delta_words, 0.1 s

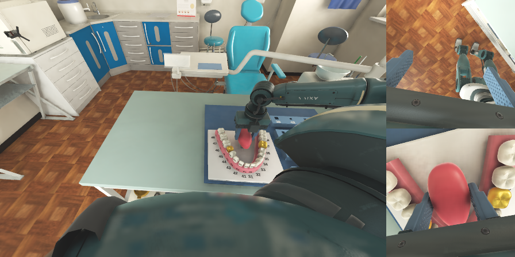R 212 459 367, 1 100 -1, 100 -1 -6, 54. L -444 63 47, 0 100 0, 86 0 50, 110. Base. Head -30 48. Camera 534, 0 74 67, 100 0 0

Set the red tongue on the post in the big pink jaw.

R down 8 tipaway 0 close 4 L right 0 B500500500 E501500
